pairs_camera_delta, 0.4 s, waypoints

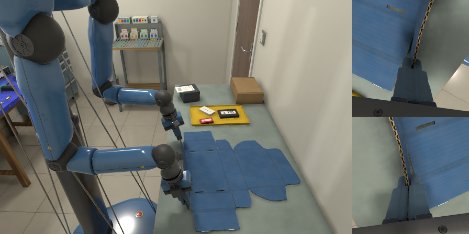R 34 294 813, 32 78 54, 95 -23 -22, 5. L 15 95 1114, 31 78 54, -93 35 3, 2. Base. Camera 745, -3 -83 -55

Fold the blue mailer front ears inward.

R: position x=+26 y=-8 z=-1 rotation rx=-6.5 ry=-19.6 rz=-8.7 grip=-5 | L: position x=+26 y=-5 z=-5 rotation rx=+5.6 ry=+15.4 rz=+15.5 grip=-2 | base forward=+0 left=+0 turn_left=+0.0
